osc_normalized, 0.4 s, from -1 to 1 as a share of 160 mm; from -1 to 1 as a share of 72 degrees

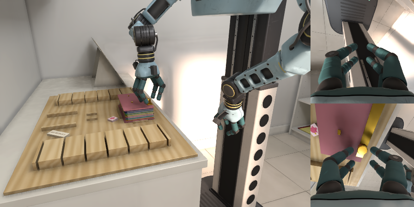R 338 -56 884, -4 5 -100, -99 -13 4, 36, tips 18 -27 132, 19 26 131, -19 27 131, -19 -27 131. L 74 86 760, -31 -35 -88, 22 -93 29, 19, tips 19 18 131, 19 -18 131, -19 -18 131, -19 18 131. Base. Camera 666 633 1140, -43 -84 -34, -89 46 -2

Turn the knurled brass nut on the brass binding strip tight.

[-0.003, 0.000, -0.056, 0.005, -0.003, 0.000, 0.43, -0.003, 0.008, -0.002, 0.000, -0.011, -0.001, 0.000, -0.016, 0.002, 0.000, 0.012, -0.001, 0.000, 0.000, 0.000, 0.000, 0.000, 0.000, 0.64, 0.000, 0.000, 0.000, 0.000, 0.000, 0.000, 0.000, 0.000, 0.000, 0.000, 0.000, 0.000, 0.000, 0.000, 0.000]
